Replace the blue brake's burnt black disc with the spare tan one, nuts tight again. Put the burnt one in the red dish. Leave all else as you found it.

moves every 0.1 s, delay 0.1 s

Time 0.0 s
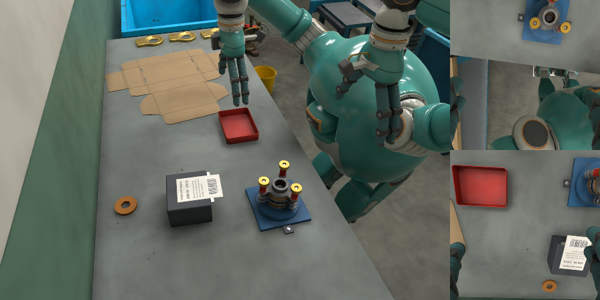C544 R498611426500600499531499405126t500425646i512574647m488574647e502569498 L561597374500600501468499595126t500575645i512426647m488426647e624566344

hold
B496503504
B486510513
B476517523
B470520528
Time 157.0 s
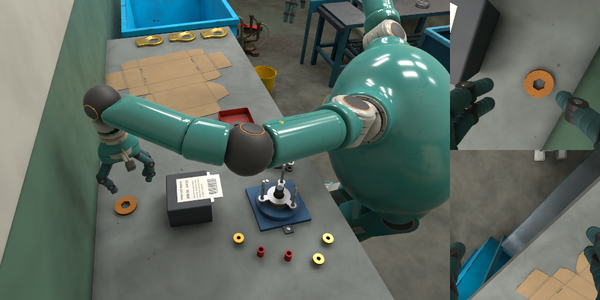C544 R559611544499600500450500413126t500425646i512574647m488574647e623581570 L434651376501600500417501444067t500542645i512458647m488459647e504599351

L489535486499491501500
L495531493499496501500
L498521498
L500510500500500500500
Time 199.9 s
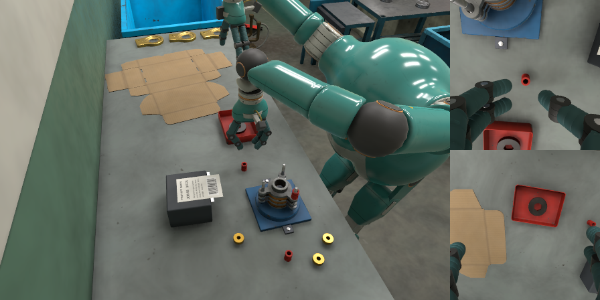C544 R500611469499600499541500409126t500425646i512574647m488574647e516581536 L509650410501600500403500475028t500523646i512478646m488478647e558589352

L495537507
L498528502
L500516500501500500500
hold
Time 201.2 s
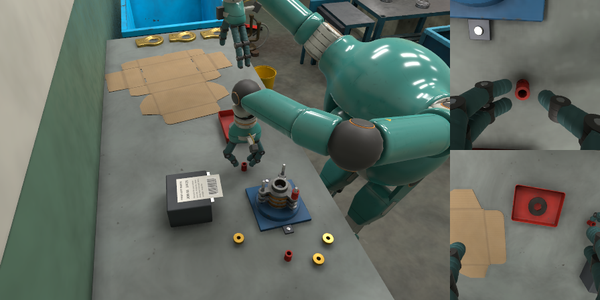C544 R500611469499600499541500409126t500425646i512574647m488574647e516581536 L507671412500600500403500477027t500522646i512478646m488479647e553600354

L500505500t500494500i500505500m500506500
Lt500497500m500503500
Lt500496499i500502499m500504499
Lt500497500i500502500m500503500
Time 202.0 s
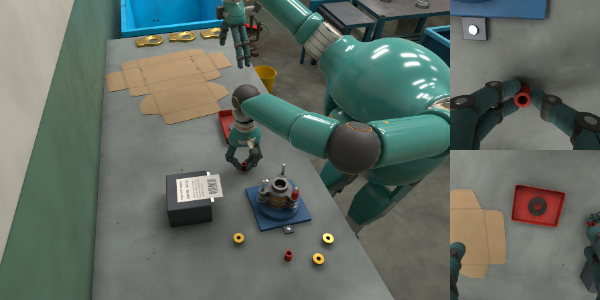C544 R500611469499600499541500409126t500425646i512574647m488574647e516581536 L507673412500600500403500477009t500514646i512487647m488487647e552601354

L500498500i500507497m500507497
L500491500
L500481500
L502467498i500507498m500507498
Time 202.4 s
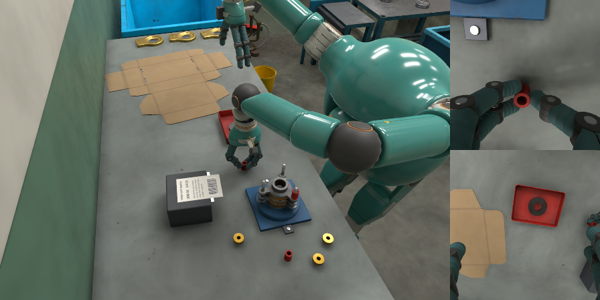C544 R500611469499600499541500409126t500425646i512574647m488574647e516581536 L507672412500600500403500477007t500512645i512488646m488488646e552601354

L504456496499500500500e510474499
L510452492
L516454487
L525464479
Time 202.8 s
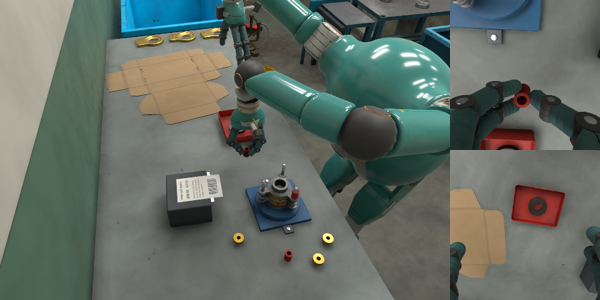C544 R500611469499600499541500409126t500425646i512574647m488574647e516581536 L510654411500600500403500477007t500512645i512488646m488488646e557591353

L532474474
L536486471
L535495471
L528500477
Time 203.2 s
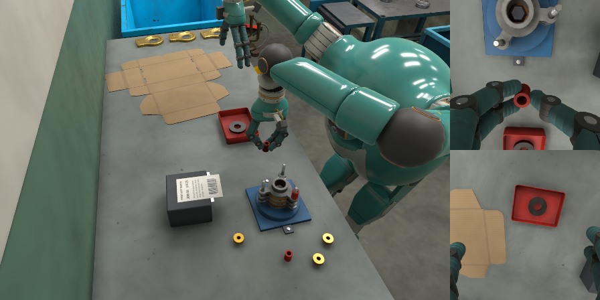C544 R500611469500600499541500409126t500425646i512574647m488574647e516581536 L523642400499600500403499477007t500512645i512488646m488488646e569585341

L518500485
L509500493
hold
hold
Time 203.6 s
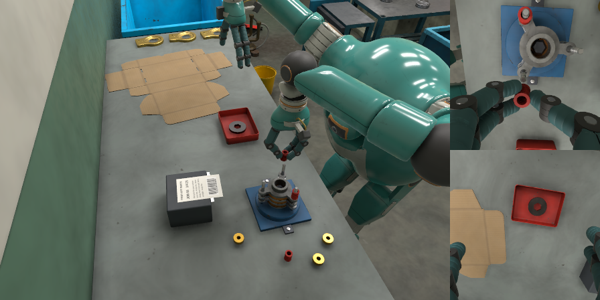C544 R500611469499600499541500409126t500425646i512574647m488574647e516581536 L532642392500600500403500477007t500512645i512488646m488488646e577585333

hold
hold
L500502496
L500504493
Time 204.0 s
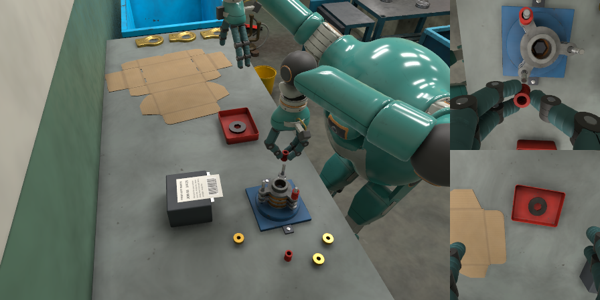C544 R500611469499600499541500409126t500425646i512574647m488574647e516581536 L532642392500600500403500477007t500512645i512488646m488488646e577585333

L500507495
L500508498e502500499
L500510500
L501511500
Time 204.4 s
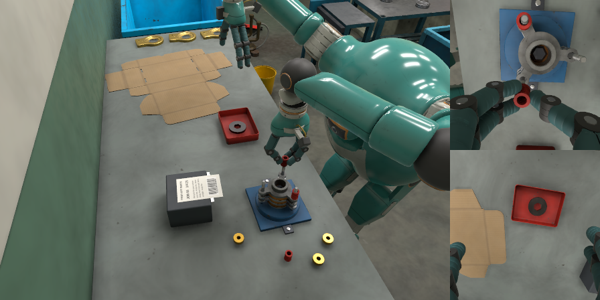C544 R500611469500600499541500409126t500425646i512574647m488574647e516582536 L532645390500600500403500477007t500512645i512488646m488488646e578586332

L500513500
L500515499
L500515500
L500513500
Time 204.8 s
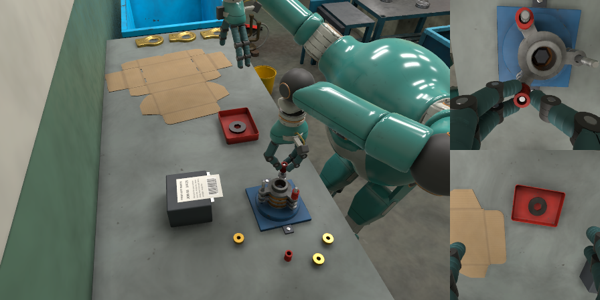C544 R500611469499600499541500409126t500425646i512574647m488574647e516582536 L532651390500600500403500477007t500512645i512488646m488488646e577588332

L500507500
hold
hold
Lt500494498i500506498m500505498
Lt500498499i500502499m500502499
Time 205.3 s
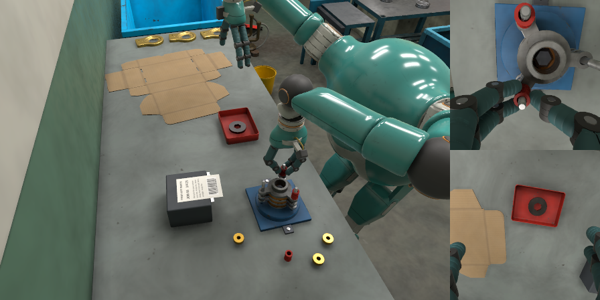C544 R500611469499600499541500409126t500425646i512574647m488574647e516582536 L532654390500600500403500477007t500512645i512488646m488488646e576590331

Lt500501500i500499500m500499500
Lt500502500i500498500m500498500
Lt500503500i500496500m500497500
Lt500504500i500496500m500496500
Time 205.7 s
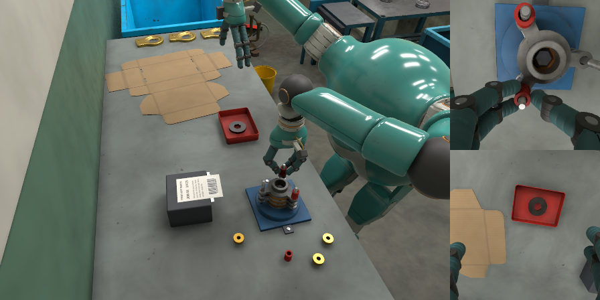C544 R500611469499600499541500409126t500425646i512574647m488574647e516582536 L532654390500600500403500477010t500514645i512487647m488487647e576590331

Lt500507500i500493500m500493500
hold
hold
hold
